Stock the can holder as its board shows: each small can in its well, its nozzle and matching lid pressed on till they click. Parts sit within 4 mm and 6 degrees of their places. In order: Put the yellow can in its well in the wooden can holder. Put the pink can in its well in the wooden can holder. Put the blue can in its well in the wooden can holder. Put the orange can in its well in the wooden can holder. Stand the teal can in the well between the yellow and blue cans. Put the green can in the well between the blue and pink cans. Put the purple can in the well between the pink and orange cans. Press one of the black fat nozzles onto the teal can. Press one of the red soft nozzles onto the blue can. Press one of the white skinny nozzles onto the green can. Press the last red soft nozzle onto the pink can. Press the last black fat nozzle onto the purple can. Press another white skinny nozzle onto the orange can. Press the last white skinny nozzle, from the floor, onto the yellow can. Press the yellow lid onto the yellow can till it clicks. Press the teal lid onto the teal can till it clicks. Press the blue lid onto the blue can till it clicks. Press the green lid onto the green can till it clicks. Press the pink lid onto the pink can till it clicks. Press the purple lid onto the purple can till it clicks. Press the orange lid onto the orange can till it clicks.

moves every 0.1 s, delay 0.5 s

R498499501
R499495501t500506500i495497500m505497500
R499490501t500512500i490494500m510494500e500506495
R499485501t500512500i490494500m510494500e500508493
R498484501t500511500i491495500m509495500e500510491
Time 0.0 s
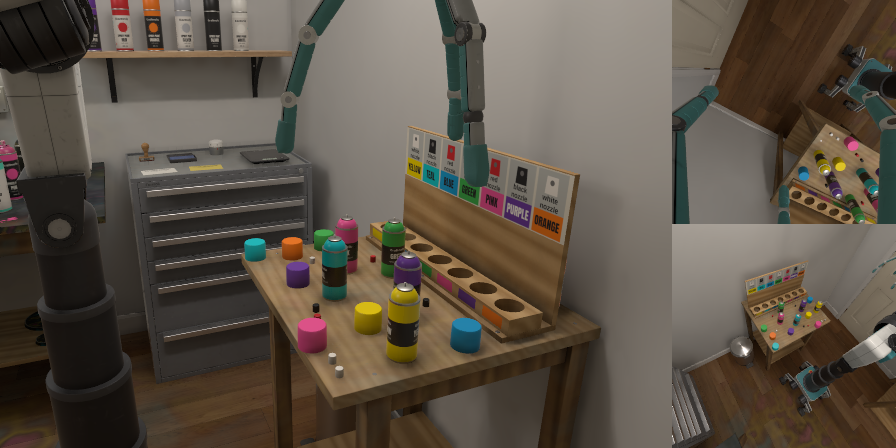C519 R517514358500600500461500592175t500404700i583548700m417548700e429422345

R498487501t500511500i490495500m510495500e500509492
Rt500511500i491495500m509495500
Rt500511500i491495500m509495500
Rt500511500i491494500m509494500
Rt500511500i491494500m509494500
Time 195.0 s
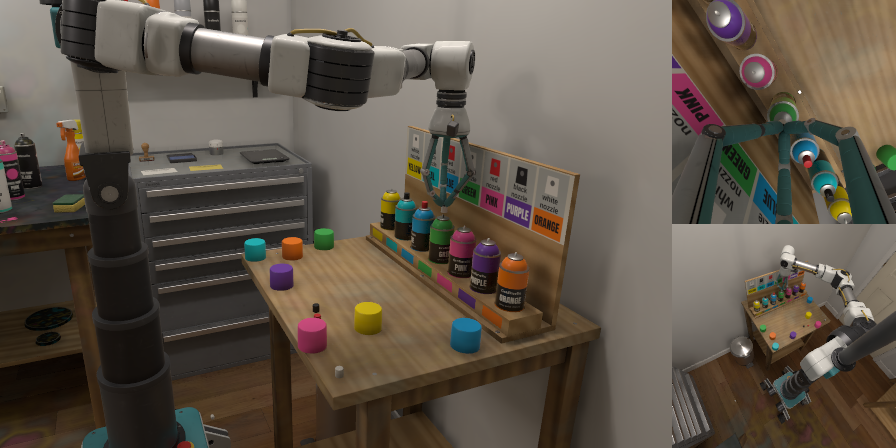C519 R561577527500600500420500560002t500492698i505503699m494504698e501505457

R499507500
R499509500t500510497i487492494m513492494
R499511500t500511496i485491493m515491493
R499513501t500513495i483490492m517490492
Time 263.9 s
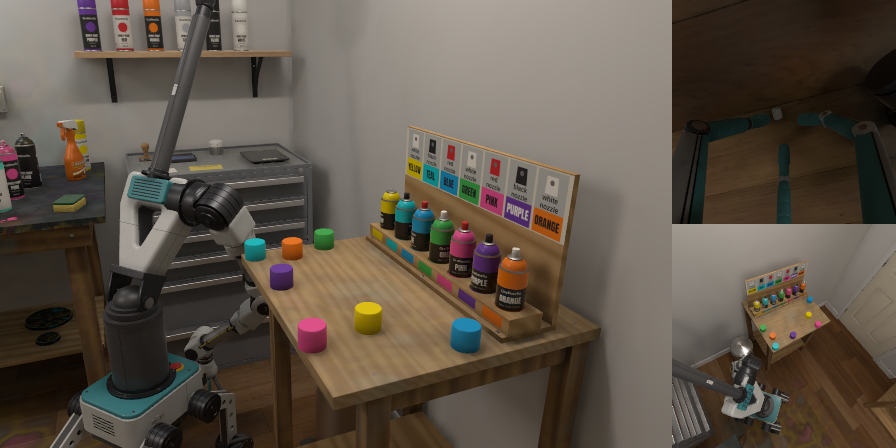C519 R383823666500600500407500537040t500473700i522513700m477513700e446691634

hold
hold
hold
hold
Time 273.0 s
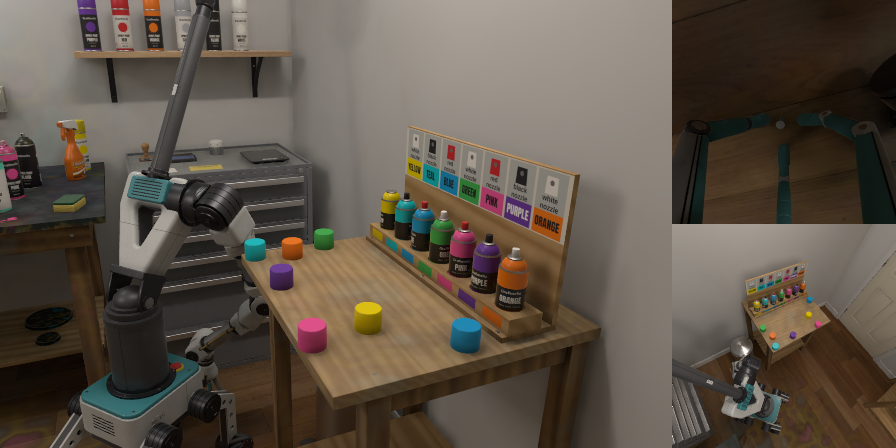C519 R384824666500600500407500537040t500473700i522513700m477513700e445692634

R502502502500491500500t500506500i495497500m505497500
R502503502500490499500t500503499i497498499m503498499
R502503501500489499500t500509498i490494497m510494497
R501505502500490500500t500501500i499500500m501499500
R501510501500492500500
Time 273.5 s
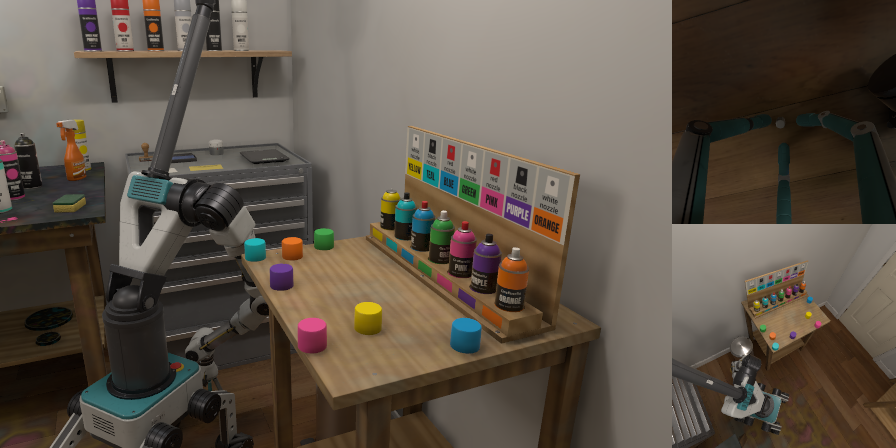C519 R384824666500600500407500536034t500477700i520511700m480512700e445691634

R501514501
R500512500
hold
R500502500
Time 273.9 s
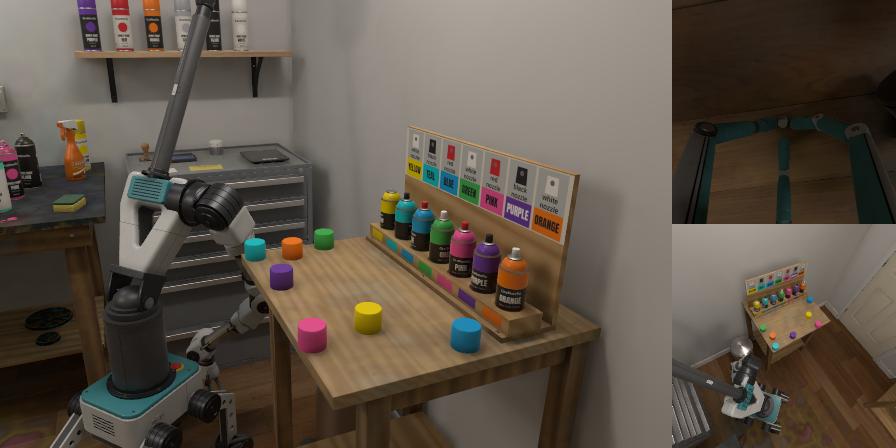C519 R385825667500600500403500525015t500485699i512507698m488507698e444691636

hold
hold
Rt500503500i498498500m502499500
Rt500505500i496497500m504498500
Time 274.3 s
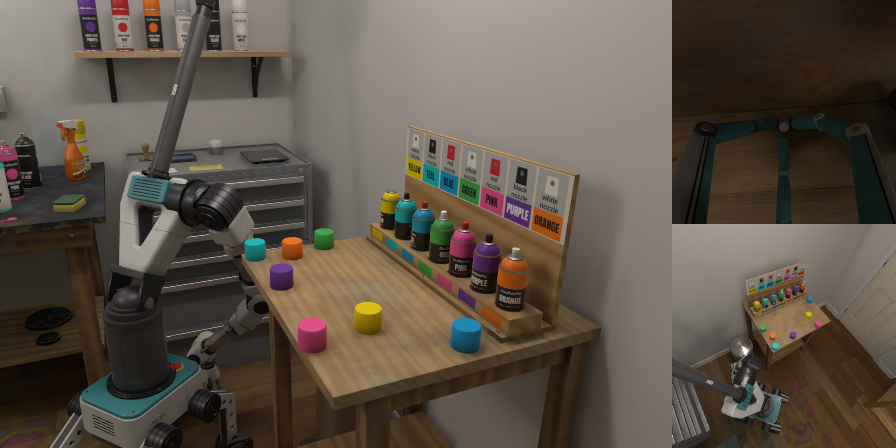C519 R385829667500600500402500520023t500482700i515509699m484509699e442691637

Rt500505500i496497500m504498500
Rt500505500i496498500m504498500
Rt500505500i496498500m504498500
Rt500505500i495498500m504498500
Rt500501500i499499500m501500500
Rt500507497i491494496m508495496
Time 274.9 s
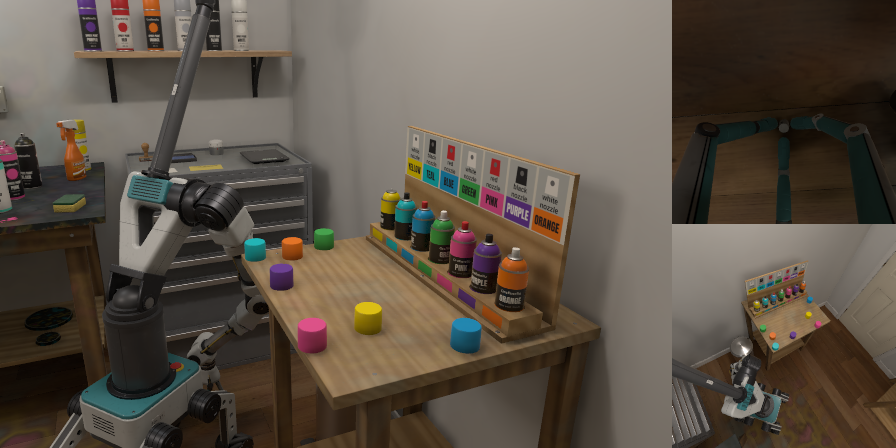C519 R385830667500600500402500520018t500485700i513508700m486508699e441692636

Rm509495496
Rt500508498i490493496m509495497
Rt500506498i491495497
Rt500506498i491496497m508495497
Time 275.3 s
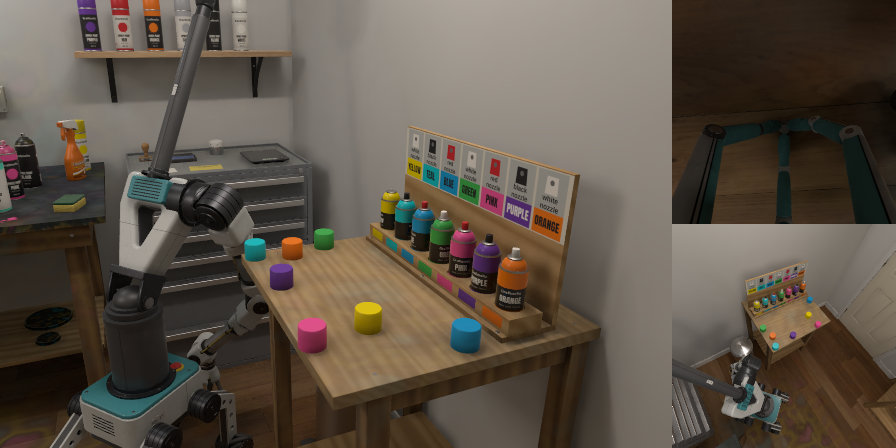C519 R385830667500600500402500520010t500490700i510506700m490506700e441692636

Ri490495496m509494496
Rt500508497i489494495m511494495
Rt500509497i488493495m512493495
R500499499t500510496i486492494m514492494
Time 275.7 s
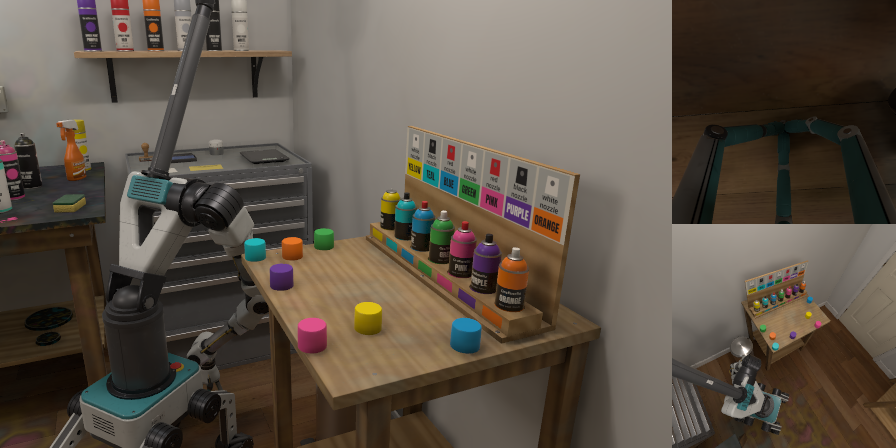C519 R385829667500600500402500520002t500494698i507503698m493504698e441691637

R500490499t500511496i485491494m515491494
R500478499t500512495i484490493m517491493e517493506
R500463500500499500500i484491493m516491493e528488510
R500451500500498500500t500509497i487493495m513493495e534484512
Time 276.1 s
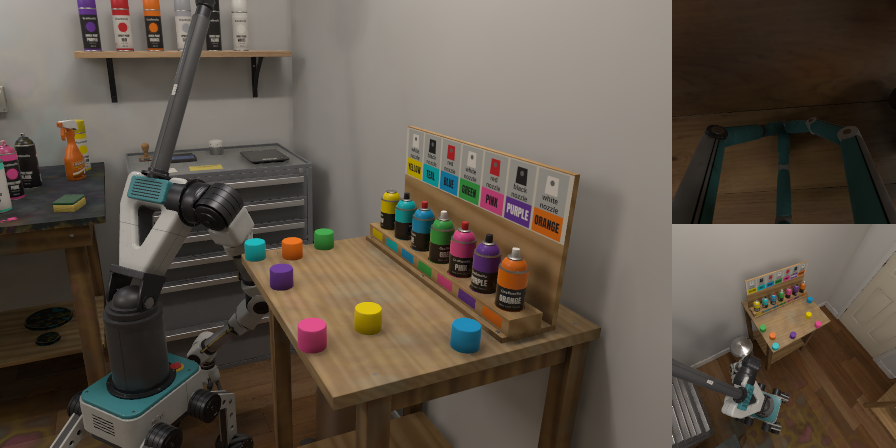C519 R385829667500600500402500520002t500494698i506504698m493504698e441691637

R500441500500496500500i487493494e537481512
R500434500500495500500t500510496i485491493m515492493e538478513
R500430500499495500500t500512495i483490492m517490492e536476514
R500428500499494500500t500513495i481489491m519489491e533475515
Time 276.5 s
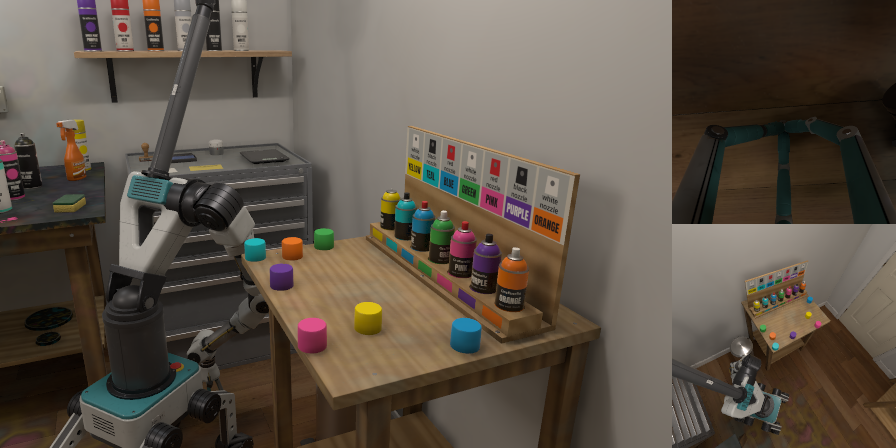C519 R385826667500600500402500520002t500494698i507504699m493504699e443691637

R500427500499494500500e530475516
R500427499500494499500e527475516
R499427500500494499500e524475516
R500427499500494499500e521474517
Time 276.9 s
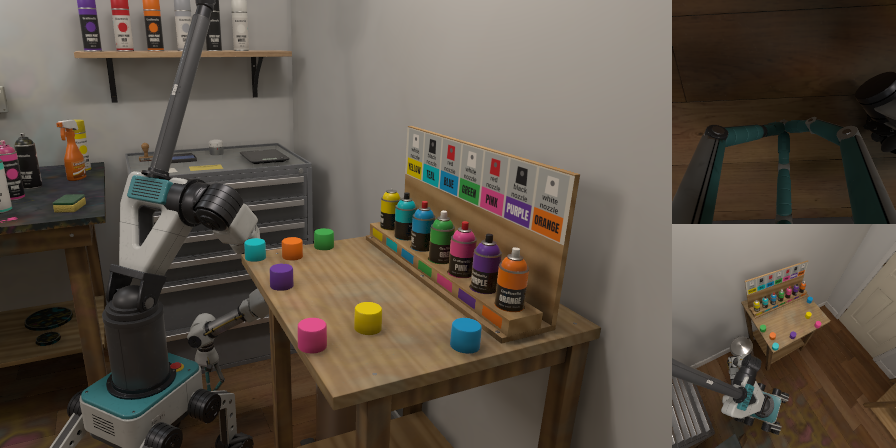C519 R385808667500600500401500516002t500495698i507504699m493504699e455685640

R499427500499494500500
R500428500499494500500
R500428500499494500500
R499428500500494499500e512473520
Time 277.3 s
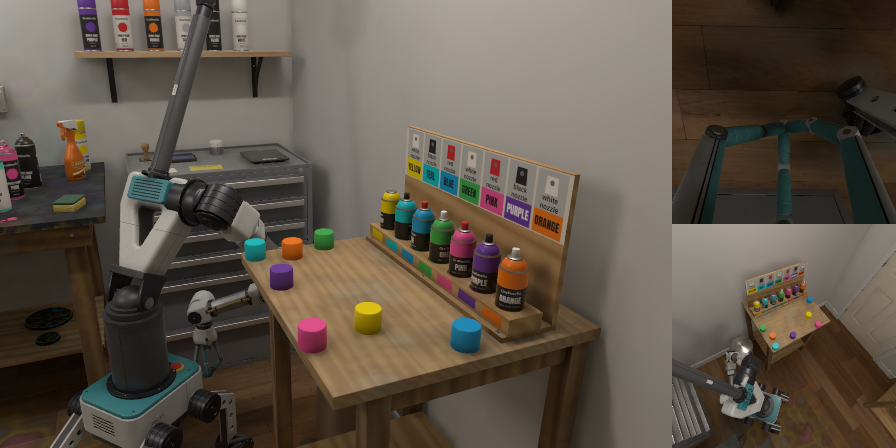C519 R385785667500600500400500510001t500495698i507504699m493504699e465677645

R499430499500494499500e509472521
R499434499500494499500e507473521
R500445499
R499457500499496500500t500512495i483490492m517491492
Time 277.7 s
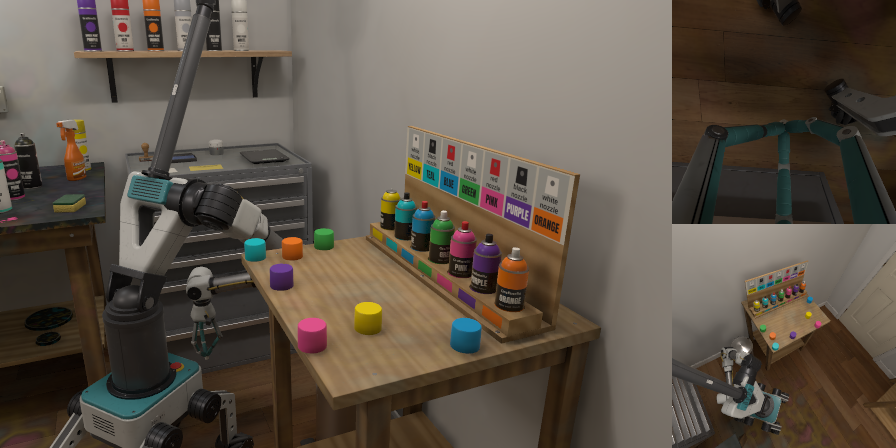C519 R385762667500600500400500503001t500495698i507504699m493504699e472669650

R500474500t500510496i485491493m515492493
R499486500t500508497i487492494m512493494
hold
hold
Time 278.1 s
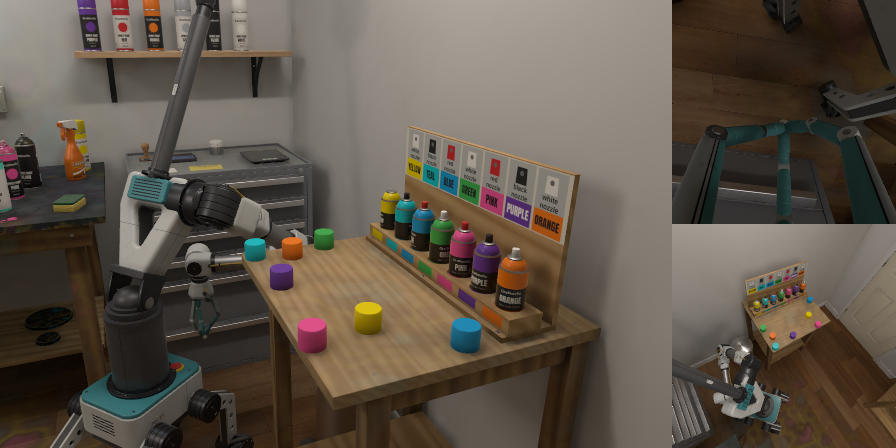C519 R385740667500600500400500497001t500495698i507504699m493504699e475661656

hold
R500499500
hold
R500497500
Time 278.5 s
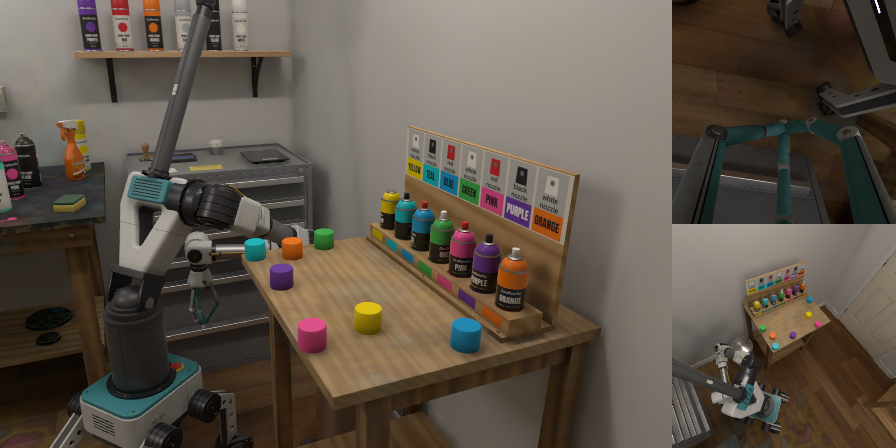C519 R385732667500600500400500494002t500495698i507504699m493504699e476657660

R500494500501500499500e501495496
R500489501e500491493
R499485501e500485490
R499481501e500479488
R500477500e500473487
R500473500e501468486
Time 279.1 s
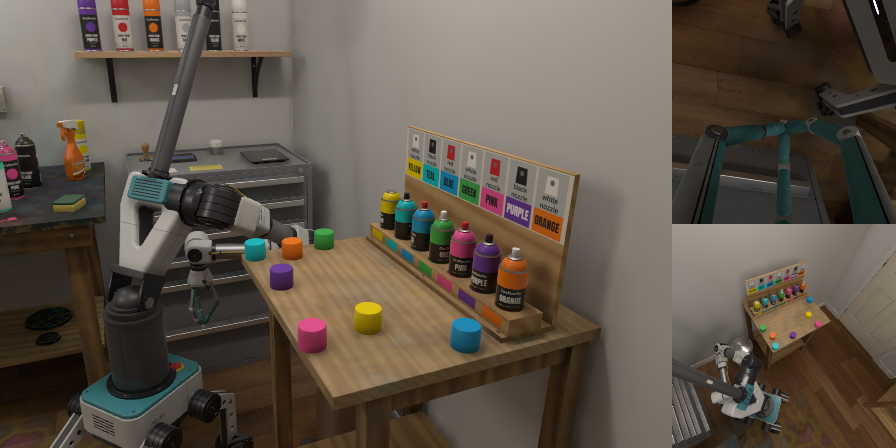C519 R385731667500600500400500494002t500494698i507504699m493504699e476657660

R500469500e500465486
R499465500501500500500e500463486
R499465500e500462486
R499468500e499462486
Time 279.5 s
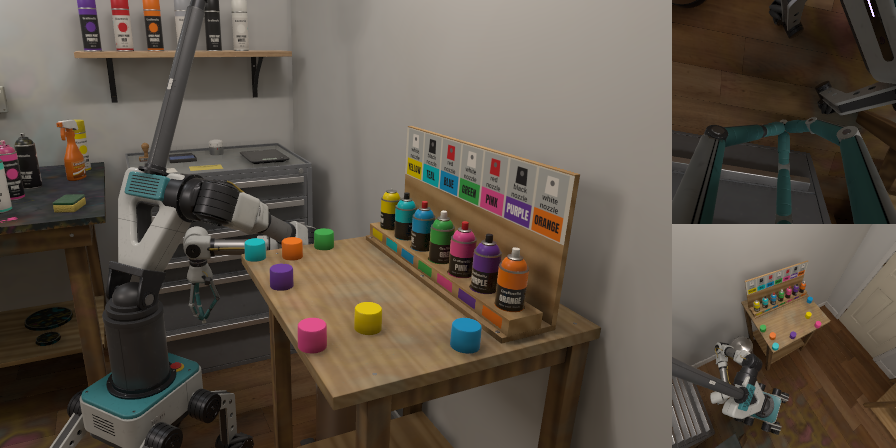C519 R385727667501600500400501494002t500494698i507504699m493504699e475653658

R500469500e499462486
R499471500e499462487
R499471500e499463487
R499472500e498463488
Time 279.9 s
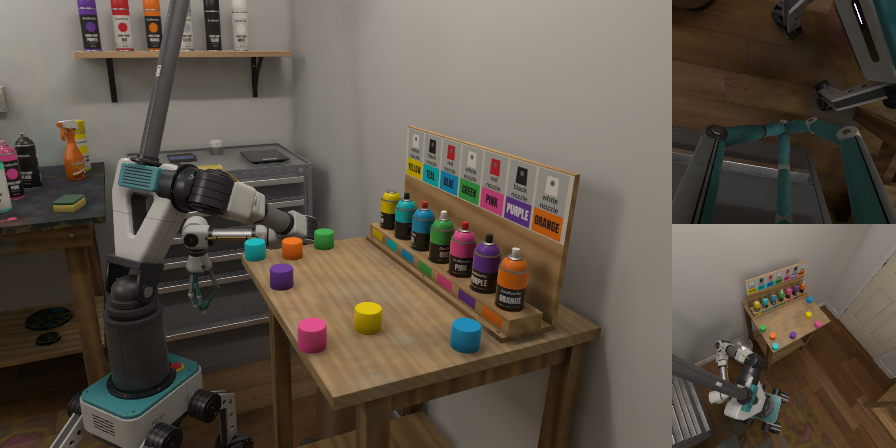C519 R385717668501600501400501494002t500494698i507504699m493504699e475642654

R499471499e498464487
R499472499e498464487
R500471499e498464488
R499472499e498465488
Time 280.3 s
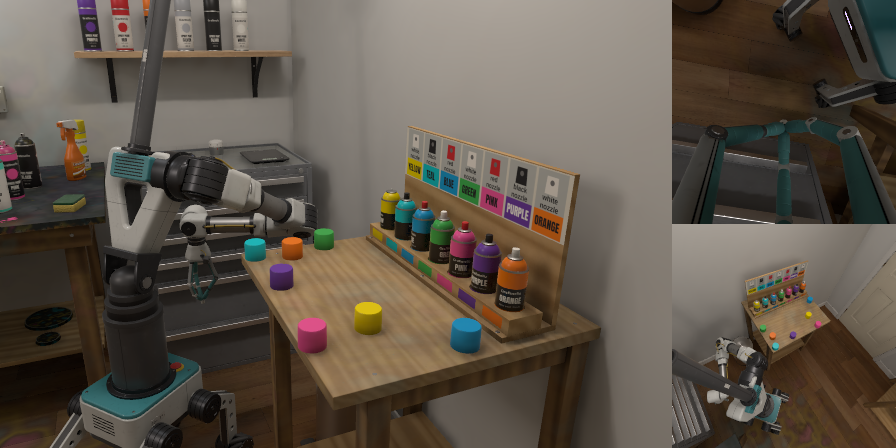C519 R385707668501600501400501494002t500494698i507504699m493504699e474631650

R499472500e498465489
R499472500e498466489
R500472500e498467489
R499472499e498468489
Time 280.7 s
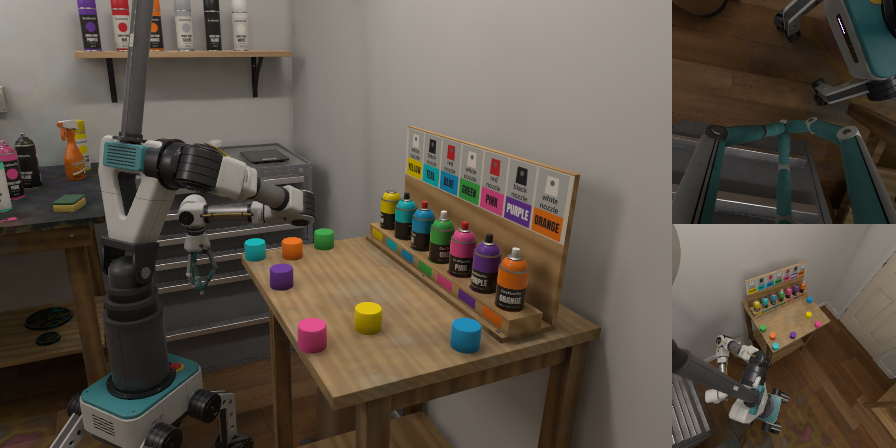C519 R385698668501600501400501494002t500494698i507504699m493504699e473619646

R499472500e498467490
R499472500e497467490
R499471499e498467490
R499471499e498467491
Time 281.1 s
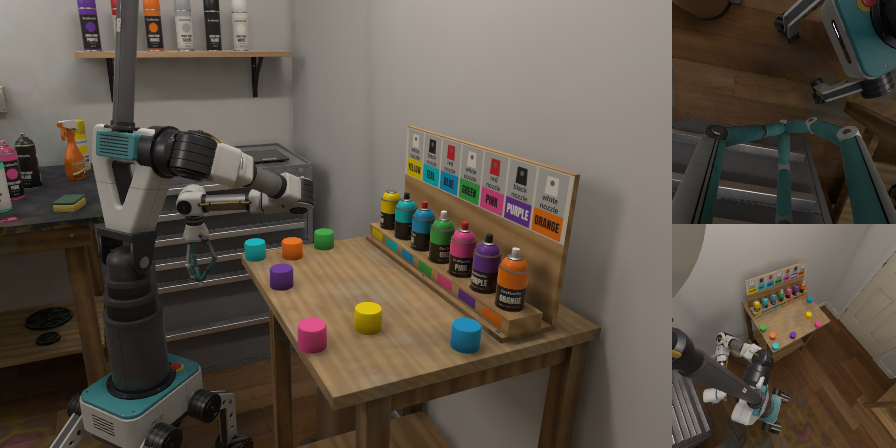C519 R385690668501600501400501494002t500494698i507504699m493504699e472608643

R499473499e498469491
R499474499e498470491
R499473499499500500500e498470492
R499474499e498470492
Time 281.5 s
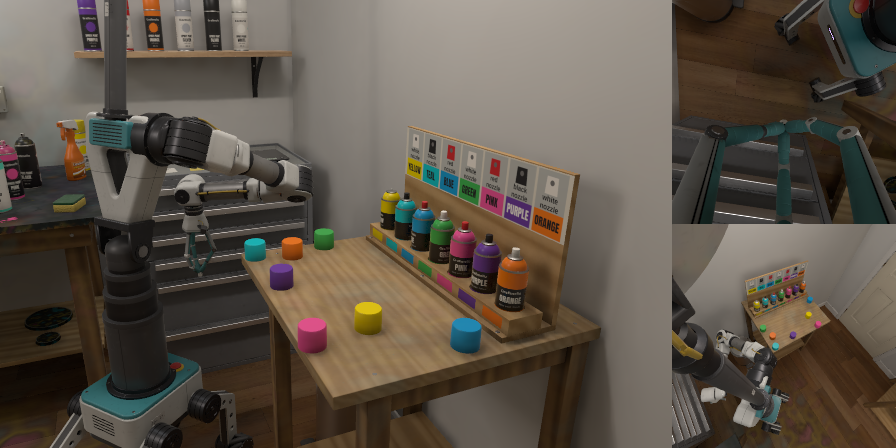C519 R385681668501600501400501494002t500494698i507504699m493504699e471598640

R499472500e498470492
R499471500e498470492
R499471500e498470492
R499471499e498470493
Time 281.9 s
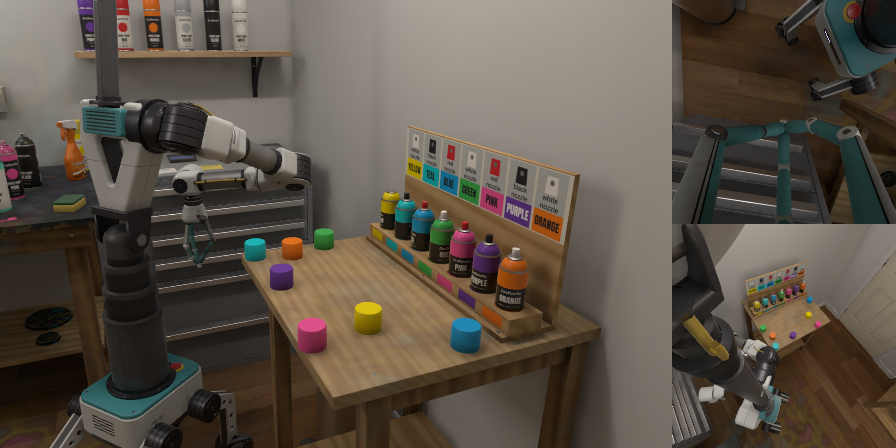C519 R385672667501600501400501494002t500494698i507504699m493504699e470588638

R499472499e499470493
R499472499e499471494
R499472499e499472494
R498473499e499473494
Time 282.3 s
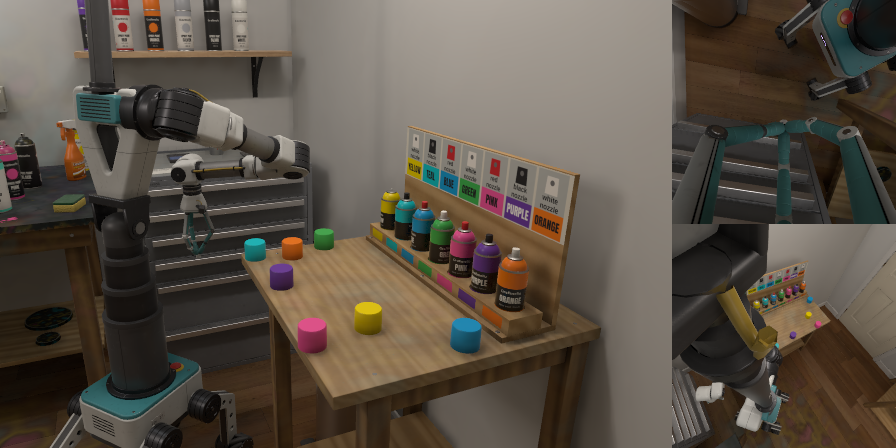C519 R385664667501600501400501494002t500494698i507504699m493504699e469579635

R499472499e499473494
R499472500e499473494
R499472500e499473494
R499470499499500500500e499472495
